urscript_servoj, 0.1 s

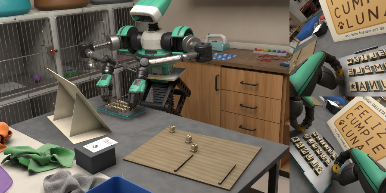R joints 94 34 -92 102 -129 65 -111, 561 -18 57, 2 8 -100, 98 17 3, 20, tips 16 30 124, 24 66 125, 6 64 125, -10 43 56, -22 42 51. L joints 96 49 -93 101 53 -67 71, 599 175 59, 2 -6 -100, -99 -16 -1, 19, tips 16 -30 124, 24 -63 125, 6 -65 125, -10 -43 56, -22 -42 51. Torso joints 224. Base. Camera 2006 1132 667, -80 -51 -32, -52 85 -6
servoj([1.6384, 0.5968, -1.6039, 1.7886, -2.2447, 1.1276, -1.9382]) # right
rq_move(203) # right
set_thumb([0.016, 0.030, 0.124]) # right
set_index([0.024, 0.066, 0.125]) # right
set_middle([0.006, 0.064, 0.125]) # right
set_ring([-0.010, 0.043, 0.056]) # right
set_little([-0.022, 0.042, 0.051]) # right
servoj([1.6756, 0.8620, -1.6289, 1.7703, 0.9257, -1.1622, 1.2477]) # left
rq_move(205) # left
set_thumb([0.016, -0.030, 0.124]) # left
set_index([0.024, -0.063, 0.125]) # left
set_middle([0.006, -0.065, 0.125]) # left
set_ring([-0.010, -0.043, 0.056]) # left
set_little([-0.022, -0.042, 0.051]) # left
set_torso([0.224])
set_base([0.000, 0.000, 0.0000])

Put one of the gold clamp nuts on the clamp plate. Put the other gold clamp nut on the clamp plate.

servoj([1.6358, 0.5970, -1.6060, 1.7908, -2.2499, 1.1272, -1.9345]) # right
rq_move(243) # right
set_thumb([0.017, 0.041, 0.121]) # right
set_index([0.023, 0.058, 0.123]) # right
set_middle([0.006, 0.060, 0.123]) # right
set_ring([-0.011, 0.042, 0.056]) # right
servoj([1.6708, 0.8619, -1.6301, 1.7723, 0.9199, -1.1594, 1.2526]) # left
rq_move(244) # left
set_thumb([0.016, -0.045, 0.119]) # left
set_index([0.023, -0.056, 0.123]) # left
set_middle([0.006, -0.056, 0.122]) # left
